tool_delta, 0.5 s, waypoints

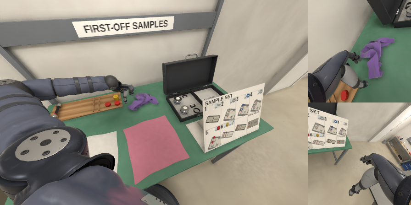R 578 235 -41, 0 100 0, 52 0 85, 96, tips 15 -12 123, 21 106 124, 4 106 125, -13 107 122, -28 104 102. L -177 504 535, 0 100 0, -26 0 -97, 69, tips 15 -5 125, 24 -88 125, 6 -89 125, -10 -40 66, -21 -39 59. Base. Head 32 46. Camera 1460, 0 72 70, 100 0 0

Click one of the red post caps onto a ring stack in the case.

R500500500 L345525526500500461501t500500500i500500500m500500500r500500500l500500500 B500500500
